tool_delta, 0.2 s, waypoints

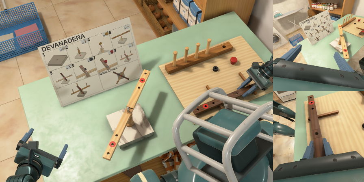R 438 1260 836, -64 72 -28, -40 -1 92, 30. L -322 956 460, 10 48 87, 88 36 -31, 110. Base. Camera 1291, -3 83 56, 100 4 0

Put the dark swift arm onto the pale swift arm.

R506500494500500500471 B500500500
